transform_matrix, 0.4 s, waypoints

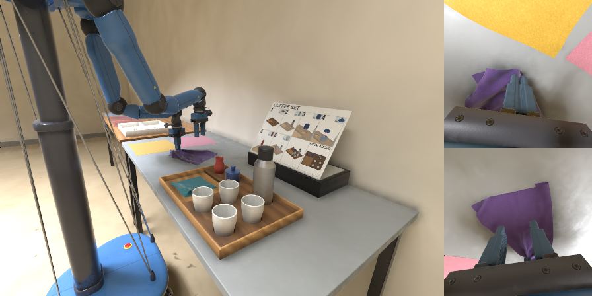R 516 13 949, 0 0 -100, -94 -34 0, 40. L 451 195 835, 1 0 -100, 96 29 1, 2. Base. Camera -16 -1034 1233, 52 80 -30, 84 -54 2
right matrix: 0.344 -0.939 0.001 0.516 -0.939 -0.344 -0.003 0.013 0.003 0.000 -1.000 0.949; gripper: 0.040
left matrix: -0.285 0.958 0.006 0.451 0.958 0.285 -0.001 0.195 -0.002 0.006 -1.000 0.835; gripper: 0.002
base: 0.000 0.000 0.000

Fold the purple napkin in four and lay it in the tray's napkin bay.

right matrix: 0.344 -0.939 0.002 0.517 -0.939 -0.344 -0.003 0.013 0.003 -0.001 -1.000 0.943
left matrix: -0.285 0.959 0.004 0.451 0.959 0.285 -0.001 0.195 -0.002 0.004 -1.000 0.835; gripper: 0.005
